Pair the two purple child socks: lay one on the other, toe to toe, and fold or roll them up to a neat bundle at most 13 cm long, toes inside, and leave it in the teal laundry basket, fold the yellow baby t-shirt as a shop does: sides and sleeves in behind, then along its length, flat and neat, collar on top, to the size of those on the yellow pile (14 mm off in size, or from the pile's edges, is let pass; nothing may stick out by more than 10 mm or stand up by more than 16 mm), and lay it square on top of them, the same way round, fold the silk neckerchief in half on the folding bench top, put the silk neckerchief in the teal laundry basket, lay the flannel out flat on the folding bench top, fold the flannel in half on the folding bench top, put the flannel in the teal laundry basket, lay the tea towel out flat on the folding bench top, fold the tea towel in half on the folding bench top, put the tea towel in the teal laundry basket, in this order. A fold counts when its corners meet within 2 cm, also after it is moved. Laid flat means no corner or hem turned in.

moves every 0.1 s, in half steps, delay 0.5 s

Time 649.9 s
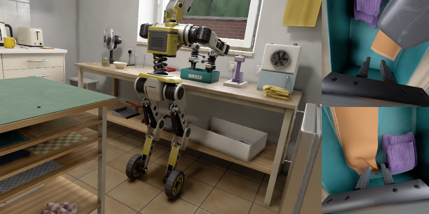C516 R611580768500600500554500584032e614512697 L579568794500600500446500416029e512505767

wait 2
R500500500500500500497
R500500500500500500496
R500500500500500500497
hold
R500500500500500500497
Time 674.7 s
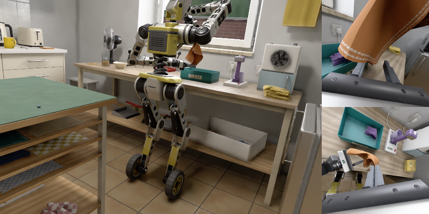C516 R568500731547586518588454491002e604443685 L577550741600506495495500400047e451548748

hold
hold
hold
hold
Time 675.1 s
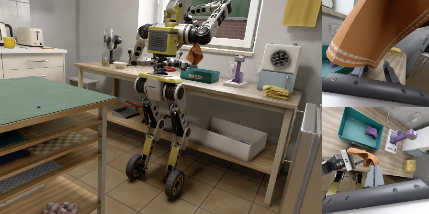C516 R568500731547586518588454491002e604443685 L579551741600505495495500400047e452548748

hold
hold
hold
hold
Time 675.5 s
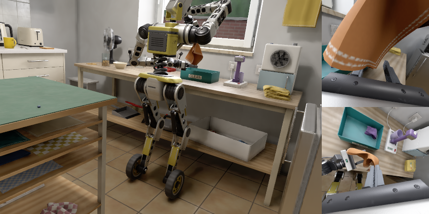C516 R568500731547586518588454491002e604443685 L579551741600505495495500400047e452548748

hold
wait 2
L496502501500500500491
L494504502500500500483
L495504504
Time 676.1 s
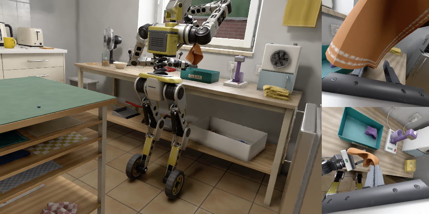C516 R568500731547586518588454491002e604443685 L579551741600505495495500400047e452548748

L495504504
hold
hold
L500500500500500500490
hold
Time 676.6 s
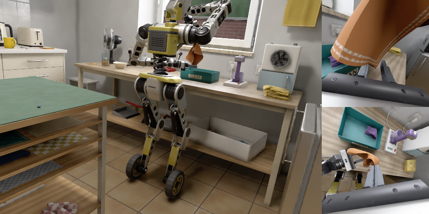C516 R568500731547586518588454491002e604443685 L578551742600505495495500400030e451548748

L500500500500500500490
hold
L500500500500500500495
L500500500500500500495
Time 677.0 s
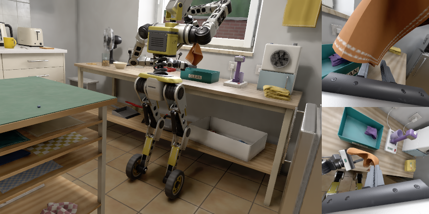C516 R568500731547586518588454491002e604443685 L578551742600505495495500400020e451548748

hold
hold
hold
hold
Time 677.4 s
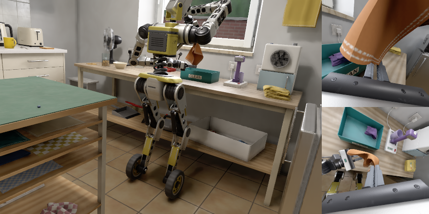C516 R568500731547586518588454491002e604443685 L578551742600505495495500400002e451548748

hold
hold
hold
hold
